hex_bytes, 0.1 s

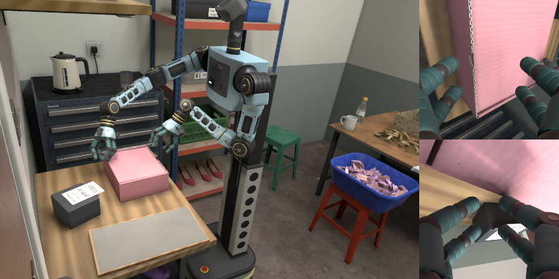R -404 706 1131, -3 82 -58, 94 -18 -30, 19, tips 18 -17 131, 19 18 132, -19 18 131, -19 -18 131. L -166 667 1207, -50 82 -30, -70 -58 -42, 64, tips 19 40 131, 19 -40 131, -19 -40 131, -19 40 131. Base. Camera 823, 4 45 89, 100 -9 0

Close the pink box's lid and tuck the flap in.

8007FA803800800800CE58008008008008008008008008008008008008008008008008008006BF800800800800800800800800800800800800800800800
